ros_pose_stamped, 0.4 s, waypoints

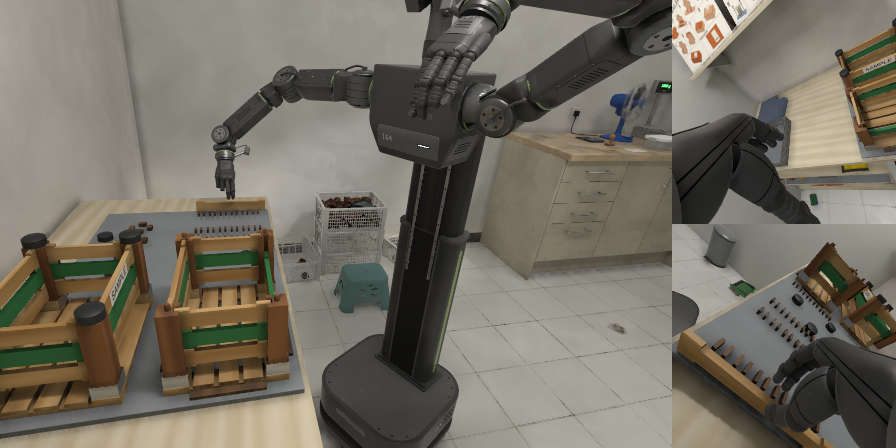R 327 -553 73, 0 0 -100, 52 85 0, 21, tips 13 22 104, 20 56 105, 5 56 106, -8 34 55, -18 33 50. L 490 287 500, 0 0 -100, -100 0 0, 81, tips 13 10 103, 18 -89 104, 3 -90 105, -11 -90 102, -24 -88 86. Base. Camera 978 571 570, -66 -62 -42, -71 71 7
right_pose: {position: {x: 0.3268, y: -0.5534, z: 0.0734}, orientation: {x: -0.270, y: -0.963, z: 0.001, w: 0.002}}
right_gripper: {position: 0.0215}
right_thumb: {thumb_x: 0.0125, thumb_y: 0.0220, thumb_z: 0.1041}
right_index: {index_x: 0.0202, index_y: 0.0561, index_z: 0.1054}
right_middle: {middle_x: 0.0054, middle_y: 0.0561, middle_z: 0.1058}
right_ring: {ring_x: -0.0083, ring_y: 0.0340, ring_z: 0.0553}
right_little: {little_x: -0.0182, little_y: 0.0325, little_z: 0.0499}
left_pose: {position: {x: 0.4905, y: 0.2866, z: 0.4996}, orientation: {x: 0.707, y: -0.707, z: -0.001, w: 0.000}}
left_gripper: {position: 0.0806}
left_thumb: {thumb_x: 0.0126, thumb_y: 0.0103, thumb_z: 0.1033}
left_index: {index_x: 0.0177, index_y: -0.0890, index_z: 0.1043}
left_middle: {middle_x: 0.0034, middle_y: -0.0895, middle_z: 0.1052}
left_ring: {ring_x: -0.0106, ring_y: -0.0901, ring_z: 0.1021}
left_little: {little_x: -0.0237, little_y: -0.0879, little_z: 0.0857}
base: {forward: 0.0000, left: 0.0000, turn_left: 0.000}

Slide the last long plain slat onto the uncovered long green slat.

right_pose: {position: {x: 0.3285, y: -0.5521, z: 0.0449}, orientation: {x: -0.267, y: -0.964, z: 0.000, w: -0.001}}
right_gripper: {position: 0.0096}
right_thumb: {thumb_x: 0.0126, thumb_y: 0.0276, thumb_z: 0.1041}
right_index: {index_x: 0.0202, index_y: 0.0479, index_z: 0.1055}
right_middle: {middle_x: 0.0054, middle_y: 0.0481, middle_z: 0.1051}
right_ring: {ring_x: -0.0084, ring_y: 0.0343, ring_z: 0.0545}
right_little: {little_x: -0.0181, little_y: 0.0325, little_z: 0.0500}
left_pose: {position: {x: 0.4908, y: 0.2866, z: 0.4995}, orientation: {x: 0.707, y: -0.707, z: -0.001, w: 0.000}}
base: {forward: 0.0000, left: -0.0003, turn_left: 0.000}
